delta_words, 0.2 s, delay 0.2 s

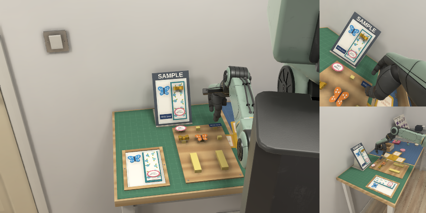R 191 805 1173, -5 100 3, -13 -3 99, 27, tips 19 25 148, 20 88 150, 8 53 89, -14 48 79. Camera 891, -1 55 84, 100 2 0

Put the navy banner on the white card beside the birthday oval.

R right 10 down 36 away 5 tipaway 1 tipright 2 close 1t500500500i500499500m500500500r500500500
